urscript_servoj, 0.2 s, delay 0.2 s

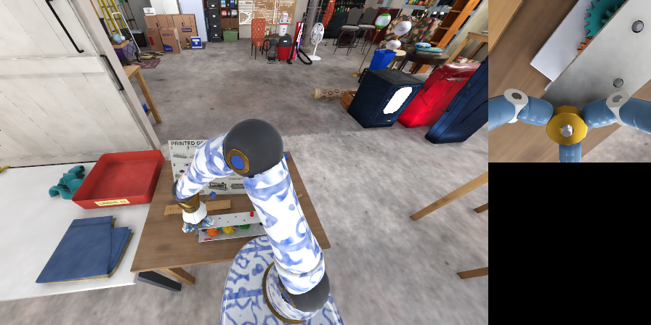R joints -30 28 22 120 -18 35 -126, 318 295 101, 0 1 -100, -98 -18 0, 25, tips 0 -23 132, 17 10 132, -16 10 132. Torso joints 594. Base. Camera 19 142 778, 67 -8 -73, -11 -99 0
servoj([-0.5223, 0.4808, 0.3875, 2.1010, -0.3075, 0.6052, -2.1994])
rq_move(211)
set_thumb([0.000, -0.023, 0.132])
set_index([0.017, 0.010, 0.132])
set_middle([-0.016, 0.010, 0.132])
set_torso([0.594])
set_base([0.000, 0.000, 0.0000])

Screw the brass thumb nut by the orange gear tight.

servoj([-0.7170, 0.4583, 0.1546, 2.0952, -0.1146, 0.5872, -1.3961])
rq_move(237)
set_thumb([0.000, -0.017, 0.129])
set_index([0.008, 0.005, 0.126])
set_middle([-0.008, 0.005, 0.126])
